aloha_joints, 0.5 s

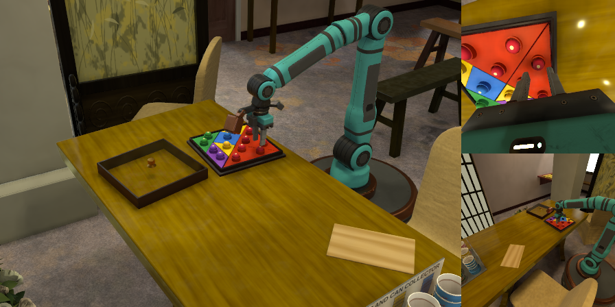R joints 8 -6 118 -1 67 -5, 565 -76 83, 0 -1 -100, 5 100 -1, 35. Base. Camera 1700 1205 1041, -53 -68 -51, -79 61 0
[0.144, -0.104, 2.068, -0.014, 1.174, -0.083, 0.32, 0.000, 0.000, 0.000]

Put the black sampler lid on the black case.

[0.181, 0.062, 1.844, -0.014, 1.233, -0.121, 0.37, 0.000, 0.000, 0.000]
